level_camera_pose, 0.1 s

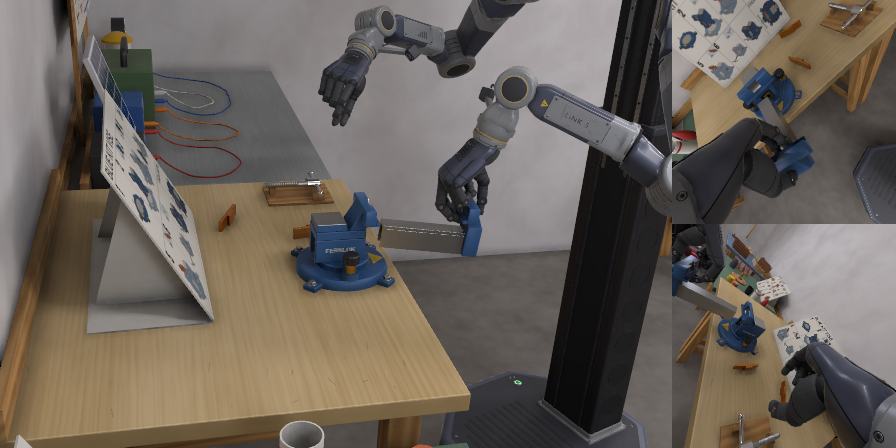R 29 501 1585, -24 94 -24, -28 -30 -91, 26, tips 15 18 124, 15 75 126, 6 44 74, -10 40 66, -22 39 60. L 256 576 1319, 27 96 4, 96 -28 9, 25, tips 16 -27 124, 25 -68 125, 5 -66 124, -10 -43 56, -22 -42 51. Base. Camera 692, 2 42 91, 100 -4 0
R507625646476594476472470409026t500500500i500500500m500500500r500500500l500500500 L564644580527596504596472509025t500500500i500500500m500500500r500500500l500500500 B500500500

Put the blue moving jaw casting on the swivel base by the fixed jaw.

Rt499500500 L562646582524597504597476506010t503479494i497514496m500510496
